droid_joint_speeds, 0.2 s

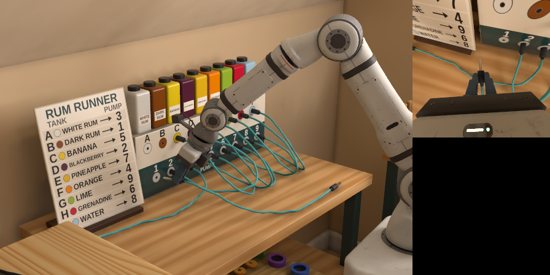R joints -19 28 104 -10 20 16, 658 197 105, 48 11 -87, 21 -98 0, 14. Torso joints 389. Base. Camera -349 1429 799, 56 -76 -34, -80 -59 -1

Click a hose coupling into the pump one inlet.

[0.13, 0.35, -0.45, -0.95, 0.33, 1.66, 1.00, 0.000, 0.000, 0.000, 0.00]
